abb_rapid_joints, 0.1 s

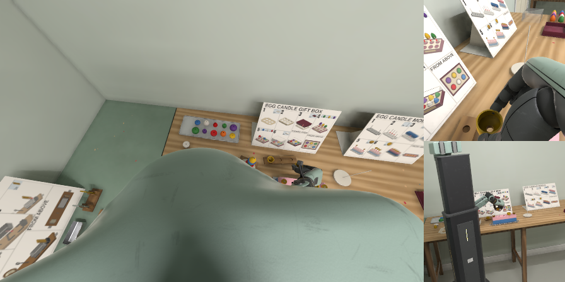R joints 92 -1 112 20 -66 25, 182 -520 946, 56 -15 -81, -26 -97 0, 20, tips 19 28 149, 20 81 150, 9 54 76, -13 52 67. Torso joints 725. Base. Camera 90 -15 1684, 43 -10 -90, -23 -97 0
MoveAbsJ [91.7,-1.0,112.4,20.2,-65.7,25.1], vmax, fine, tool0;
g_MoveTo 20.4;
Set_thumb [19.3,28.0,148.6];
Set_index [20.1,81.1,150.0];
Set_middle [8.5,54.0,75.6];
Set_ring [-13.3,52.2,67.2];
Set_torso [725.0];
Set_base [0.0,0.0,0.0];

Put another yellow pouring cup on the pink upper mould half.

MoveAbsJ [89.7,-2.6,115.5,11.4,-64.7,35.7], vmax, fine, tool0;
g_MoveTo 5.2;
Set_thumb [20.3,36.3,146.9];
Set_index [21.2,73.4,148.1];
Set_middle [8.5,54.0,75.5];
Set_ring [-13.3,52.3,67.2];
